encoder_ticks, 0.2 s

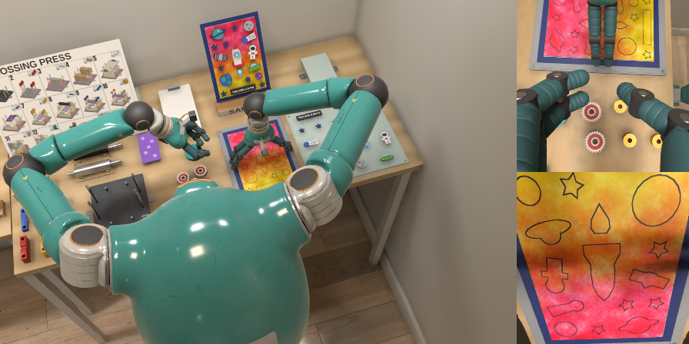R joints 80 65 -85 114 82 -72 -23, 391 -209 19, -5 0 -100, -1 100 0, 126, tips 0 -90 135, 12 88 137, -12 88 137. L joints 78 46 -62 115 -95 61 -98, 390 -49 151, 1 -58 -81, -100 0 -1, 26, tips 0 22 145, 12 -21 146, -12 -21 146. Torso joints 472. Base. Camera -483 -23 1381, 52 -10 -85, -26 -96 -4
2953,2785,1085,3350,2978,1232,1791,126,0,-90,135,12,88,137,-12,88,137,2939,2570,1341,3357,965,2740,937,26,0,22,145,12,-21,146,-12,-21,146,472,0,0,2048

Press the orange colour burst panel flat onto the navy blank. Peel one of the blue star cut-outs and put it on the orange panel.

2954,2786,1085,3351,2979,1231,1791,126,0,-93,133,12,91,135,-12,91,136,2939,2570,1341,3357,965,2740,937,26,0,22,145,12,-21,146,-12,-21,146,472,0,0,2048
